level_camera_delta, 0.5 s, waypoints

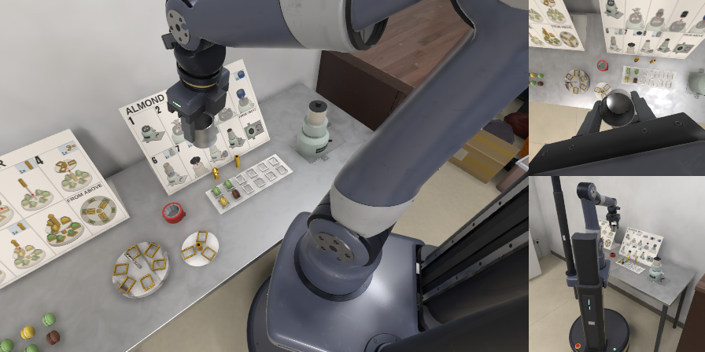R -139 371 416, -23 96 13, 52 0 86, 51. Base. Camera 747, -2 79 61, 100 2 0

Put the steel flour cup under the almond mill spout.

R686462546500466499495 B500500500
